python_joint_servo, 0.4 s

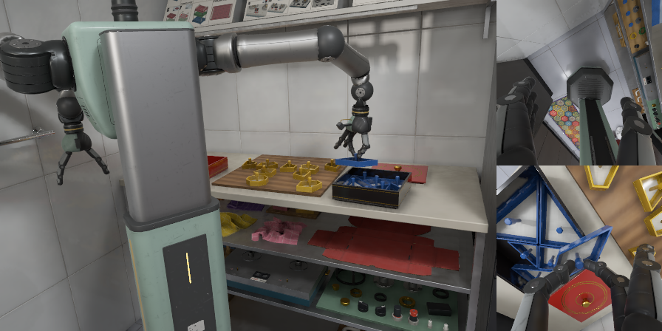R joints 85 135 -106 76 -68 13 37, -35 -767 139, 11 -1 -99, 99 -9 11, 10, tips 0 -14 145, 23 91 138, 0 13 146, -23 90 139. L joints 113 28 -127 132 -58 -1 -85, 371 135 166, 0 0 -100, -4 -100 0, 126, tips 0 76 145, 23 -74 147, 0 -74 147, -23 -74 147. Torso joints 786. Base. Camera -961 277 495, 82 -50 -27, -53 -84 -7
right.servo_j([1.491, 2.364, -1.852, 1.326, -1.184, 0.220, 0.652])
right.gripper.move(0.010)
right.move_thumb(0.000, -0.014, 0.145)
right.move_index(0.023, 0.091, 0.138)
right.move_middle(0.000, 0.013, 0.146)
right.move_ring(-0.023, 0.090, 0.139)
left.servo_j([1.968, 0.487, -2.217, 2.301, -1.005, -0.025, -1.491])
left.gripper.move(0.126)
left.move_thumb(0.000, 0.076, 0.145)
left.move_index(0.023, -0.074, 0.147)
left.move_middle(0.000, -0.074, 0.147)
left.move_ring(-0.023, -0.074, 0.147)
torso.move(0.786)
base.move(0.000, 0.000, 0.000)

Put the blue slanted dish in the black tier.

right.servo_j([1.517, 2.478, -1.851, 1.310, -1.174, 0.174, 1.076])
right.gripper.move(0.000)
right.move_thumb(0.000, -0.010, 0.143)
right.move_index(0.023, 0.095, 0.136)
right.move_middle(0.000, 0.007, 0.144)
left.servo_j([1.968, 0.486, -2.217, 2.300, -1.005, -0.024, -1.491])
